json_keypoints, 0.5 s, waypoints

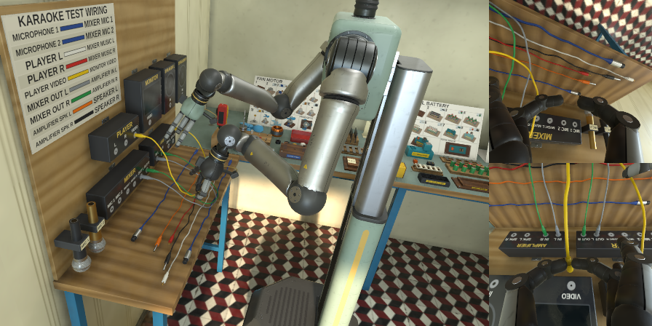R 603 55 292, 48 -1 -88, -10 99 -7, 5, tips 0 -14 130, 23 78 145, 0 9 131, -23 78 145. L 464 230 158, 37 15 -91, -38 93 0, 19, tips 0 19 129, 23 -103 129, 0 -18 131, -23 -103 129. Base. Camera 129 1147 821, 17 -86 -48, -96 -25 9
{"right": {"points": [545.9, 55.7, 397.6, 604.6, 42.2, 293.1, 602.1, 66.9, 291.5], "thumb": [0.0, -13.9, 129.7], "index": [23.0, 77.7, 145.1], "middle": [0.0, 8.6, 131.5], "ring": [-23.0, 77.5, 144.7]}, "left": {"points": [419.2, 211.8, 267.9, 456.8, 248.1, 158.1, 471.5, 212.0, 158.2], "thumb": [0.0, 18.9, 129.1], "index": [23.0, -102.5, 128.9], "middle": [0.0, -17.7, 131.0], "ring": [-23.0, -102.7, 128.9]}, "base": [0.0, 0.0, 0.000]}

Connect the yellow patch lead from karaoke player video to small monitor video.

{"right": {"points": [607.8, 58.8, 406.1, 658.6, 48.3, 297.4, 656.4, 68.1, 296.3], "thumb": [0.0, 4.1, 116.7], "index": [23.0, 76.8, 145.1], "middle": [0.0, -19.4, 107.5], "ring": [-23.0, 77.6, 144.7]}, "left": {"points": [417.5, 213.4, 261.9, 453.8, 250.3, 151.9, 469.1, 214.8, 151.8], "thumb": [0.0, 18.8, 129.3], "index": [23.0, -102.6, 128.8], "middle": [0.0, -17.6, 131.1], "ring": [-23.0, -103.0, 128.6]}, "base": [-0.1, 0.0, 0.000]}
